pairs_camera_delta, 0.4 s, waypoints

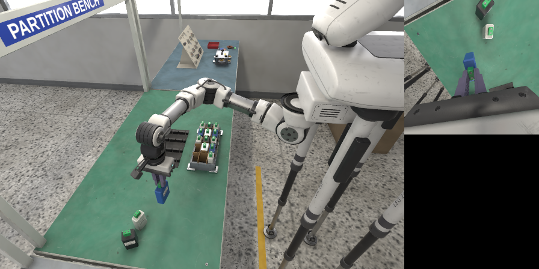R -148 171 795, 1 76 64, -96 -18 23, 12. Base. Camera 852, -2 -76 -64

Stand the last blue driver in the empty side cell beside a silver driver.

position x=+51 y=-93 z=+108 rotation rx=-0.1 ry=-2.8 rz=-3.2 grip=-12 | base forward=+0 left=+0 turn_left=+0.0
